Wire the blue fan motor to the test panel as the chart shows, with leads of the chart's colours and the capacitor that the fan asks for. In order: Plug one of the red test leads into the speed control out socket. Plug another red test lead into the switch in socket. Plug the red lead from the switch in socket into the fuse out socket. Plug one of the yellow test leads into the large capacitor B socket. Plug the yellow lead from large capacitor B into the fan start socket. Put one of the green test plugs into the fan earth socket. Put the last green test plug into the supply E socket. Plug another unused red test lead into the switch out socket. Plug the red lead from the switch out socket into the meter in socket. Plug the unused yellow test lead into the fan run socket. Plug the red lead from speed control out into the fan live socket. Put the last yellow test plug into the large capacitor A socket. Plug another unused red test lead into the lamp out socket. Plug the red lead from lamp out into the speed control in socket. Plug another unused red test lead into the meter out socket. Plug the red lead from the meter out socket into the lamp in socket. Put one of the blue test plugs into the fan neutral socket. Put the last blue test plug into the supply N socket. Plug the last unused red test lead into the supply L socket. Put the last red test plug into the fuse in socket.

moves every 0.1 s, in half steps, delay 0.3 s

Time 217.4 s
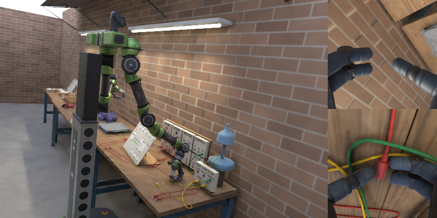C512 R552712648512598488573499568018t500482630i512517631m488517630e488608653 L415608836564566538424555534024t500521630i512480631m488480631e392616742

hold
Rt500501500i500499500
hold
Rt500501500
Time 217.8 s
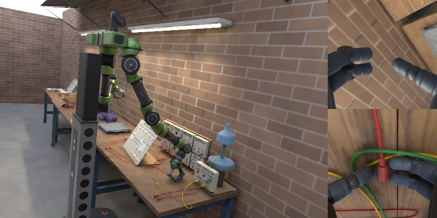C512 R551712649509598484586501551018t500481630i512517631m488517630e494604654 L415608836565566538424555534024t500521630i512480631m488480631e392616742

hold
Ri500496500m500496501
Rt500501500i500495500
Rt500501500i500495500m500495500
Rt500500501i500495500m500495500
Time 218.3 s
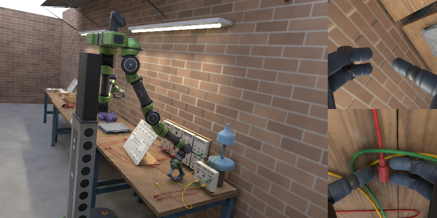C512 R551712649508598485586501551018t500482629i512517631m488517630e495604654 L415608836565566538424555534024t500521630i512480631m488480631e392616742

Ri500495500m500495500
Ri500495500m500495500
Ri500494499m500495499
Ri500494499m500495499
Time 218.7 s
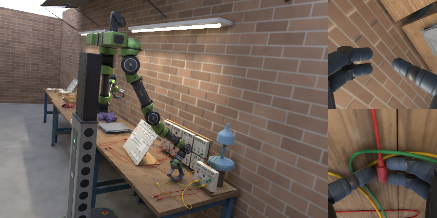C512 R551712649508598485586501551013t500482629i512512631m488511631e495604654 L415608836565566538424555534024t500521630i512480631m488480631e392616742

Ri500494500m500495500
Ri500500499m500495500
Rt500505498i500497498m500497498
Rt500515491i500490493m500491493
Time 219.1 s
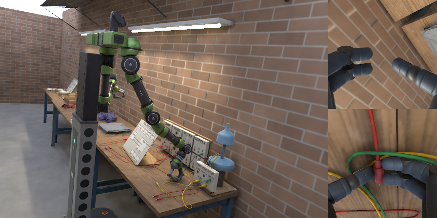C512 R551712649508598485586501551008t500481629i512507631m488506630e495604654 L415608836565566538424555534024t500521630i512480631m488480631e392616742

Rt500522484i500483489m500485488
Rt500523483i500482488m500483487
Rt500520486
hold
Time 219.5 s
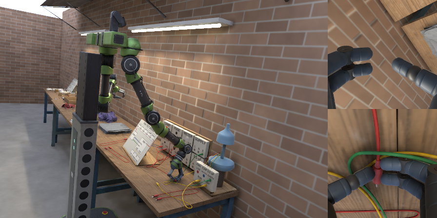C512 R551713649508598485586501551003t500484627i512506630m488504631e495604654 L415608836564566538424555534024t500521630i512480631m488480631e392616742

Ri500482487
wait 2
R498498499
R499492497
R504486490
R508480484t500517489i500484489m500485488
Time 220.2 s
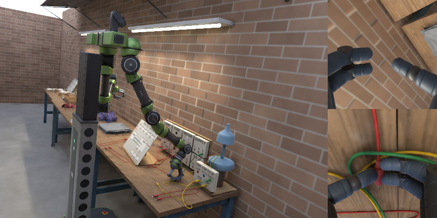C512 R551713649509598485586500551002t500486626i512505630m488505631e494604654 L415608837564566538424555534024t500521630i512480631m488480631e392616742

R514472473t500514493i500487492m500487491
R516468470499500497500
R514472473501500491500t500514492i500487491
R510478483503498483500
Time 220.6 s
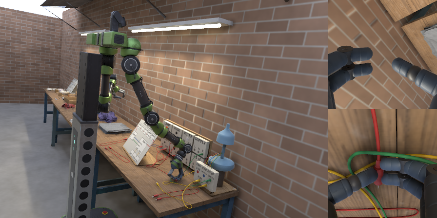C512 R552711647509598485586500552002t500486626i512505631m488505631e493605653 L415608837564566538424555534024t500521630i512480631m488480631e392616742

R504478490506494478500
R499474495509488473500
R496468495512478472500
R496460495515466472500
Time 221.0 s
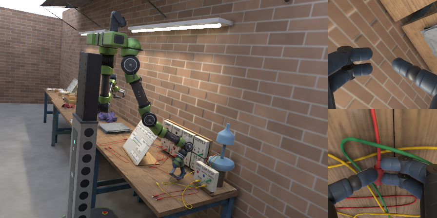C512 R554706644514598486585495552002t500486626i512506631m488505631e485609650 L415608836564566538424555534024t500521630i512480631m488480631e392616742

R494454494514448473500
R495448492513434475500
R495448490505422480500
R493448484500418484500
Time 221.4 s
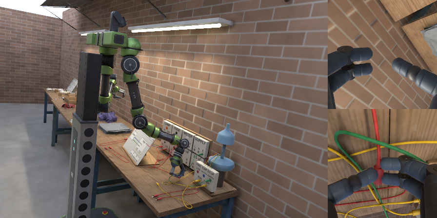C512 R555701643530595496576479562002t500486626i512506631m488505631e469614647 L415608836564566538424555534024t500521630i512480631m488480631e392616742

R491450480491416488500
R492452474485416491500t500516490i500485489m500485489
R499452467476418493500t500518488i500483488m500483488
R511452462473418495500t500520486i500481487m500482486
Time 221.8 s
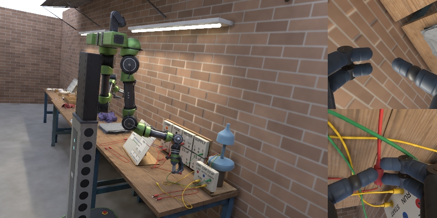C512 R554693642538591515540469586002t500486626i512506631m488505631e455616645 L415608836564566538424555534024t500521630i512480631m488480631e392616742

R541462464466416498500t500518488i500483488m500483488
R566476468462414505500t500520486i500481486m500481486
R579502471457412513500
R573522477457416521500
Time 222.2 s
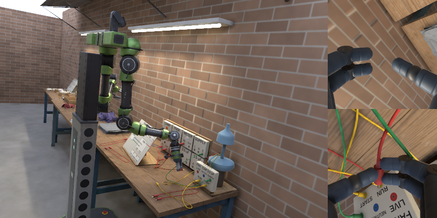C512 R555685637533592521495480598002t500486626i512505631m488505631e451616645 L415608837564566538424555534024t500521630i512480631m488480631e392616742

R559532492466432521500
R544530508476452516500
R527518514488474509500
Rt500519487i500482487m500482487
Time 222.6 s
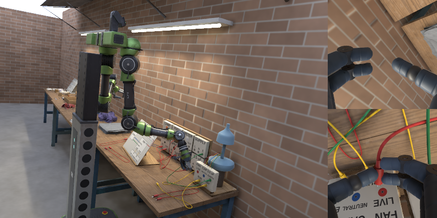C512 R566685633517598511449499586002t500486626i512505631m488505631e465615645 L415608837564566538424555534024t500521630i512480631m488480631e392616742

Rt500516490i500485489m500485489
Rt500514492i500486491m500486491
Rm500486490
hold
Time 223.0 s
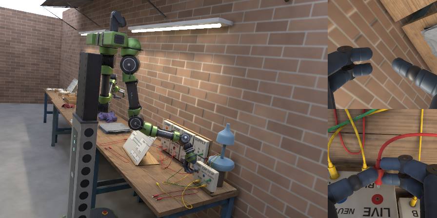C512 R571689634510599505436502577002t500486626i512505631m488505631e470614645 L415608836564566538424555534024t500521630i512480631m488480631e392616742

R504500500
R513500506503500499500
R523502509504500498500
R528502512505500496500
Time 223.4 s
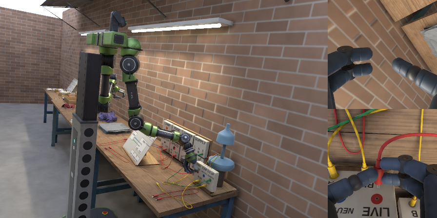C512 R571689634510599505436502577002t500486627i512505631m488505631e470614645 L415608836564566538424555534024t500521630i512480631m488480631e392616742

R528502512
R522500511
R514500508
R512498507
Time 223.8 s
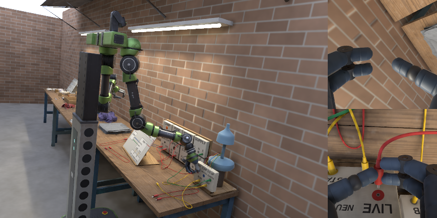C512 R575689636512599507436502577002t500486627i512505631m488505631e474613645 L415608836564566538424555534024t500521630i512480631m488480631e392616742

R510498506
R512498507
R517498510t500515490i500485489
R524498515t500517489i500483488m500484488
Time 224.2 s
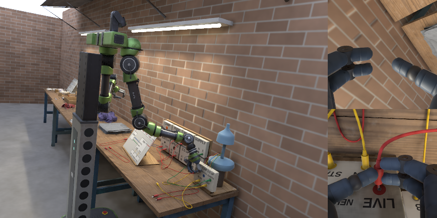C512 R578689637511599508436502577002t500486627i512505631m488505631e476612646 L415608836564566538424555534024t500521630i512480631m488480631e392616742

R526500516t500519486i500482486m500482486
R527498517t500520486i500481486m500481486
R529498518
hold
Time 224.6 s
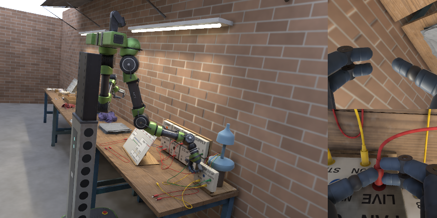C512 R580689639511599507436502577002t500487626i512505631m488505631e479611646 L415608836565566538424555534024t500521630i512480631m488480631e392616742

R522500511501500498500
hold
hold
R512500500i500481486
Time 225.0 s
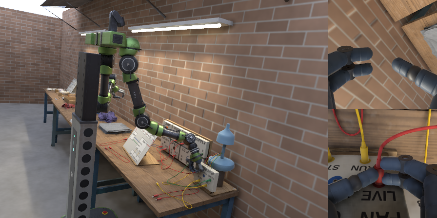C512 R581689639512599507437502577002t500487626i512506631m488505631e481610646 L414608836565566538424555534024t500521630i512480631m488480631e392616742

R504500493t500514492i500489491m500488491
R502500492t500502499i500503497m500503497
Rt500493503i500513499m500513499
Rt500491504i500514500m500514500
Rt500490505i500513501m500513501
R490494494t500496502i500506501m500505501
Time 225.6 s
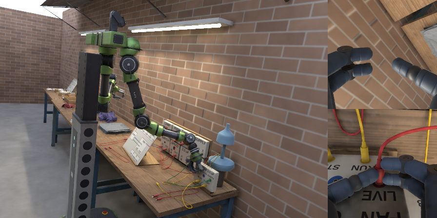C512 R581689639512599508436502577004t500487626i512509630m488508630e480611646 L415608837564566539424555534024t500521630i512480631m488480631e392616742

R483488490t500499500i500501500m500501500
R476482485
R476480485
R481484489i500499500
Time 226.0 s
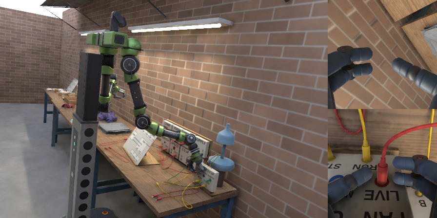C512 R581689639512599508436502577026t500478630i512522631m488521631e479611646 L415608836564566539424555534024t500521630i512480631m488480631e392616742

hold
hold
hold
R491482495501504494500
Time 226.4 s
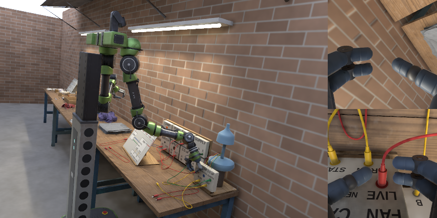C512 R577686636512599508436502577025t500478629i512521631m488520631e475612645 L415608836564566538424555534024t500521630i512480631m488480631e392616742

R483466490507510485500
R469452486524532472500
R457450486542554465500
R458462488562574463500
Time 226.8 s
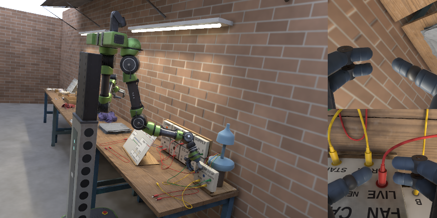C512 R577684636515598508438503578025t500478629i512520631m488520631e472613645 L415608836564566538424555534024t500521630i512480631m488480631e392616742

R465478493572584467500
R476488493574588470500
R484490492572586474500
R486486489568584476500
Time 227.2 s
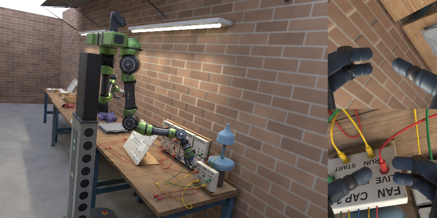C512 R571677634540588526468487594025t500478629i512520631m488520631e458616645 L415608836565566539424555534024t500521630i512480631m488480631e392616742

R484482483567582478500
R480480479565582479500
R477478472564582480500
R470480468562582484500
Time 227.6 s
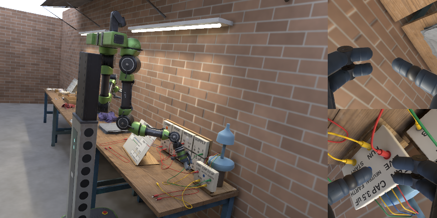C512 R569675633566568532509451586025t500478629i512520631m488520631e450616645 L415608837564566538424555534024t500521630i512480631m488480631e392616742

R466482463560580485500
R461486460559580487500
R458488458558578489500
R459492463549568492500
